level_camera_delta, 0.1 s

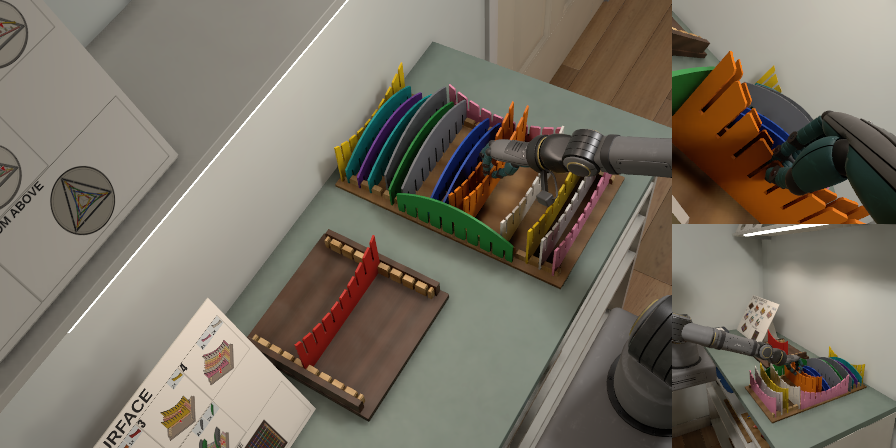R 99 1369 1000, -28 94 19, -79 -34 51, 0, tips 13 32 104, 19 44 106, 4 45 105. Base. Camera 1453, -11 83 55, 99 14 0

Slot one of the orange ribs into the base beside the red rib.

R500466500500500495500t501512495i498491496m500496498 B500500500
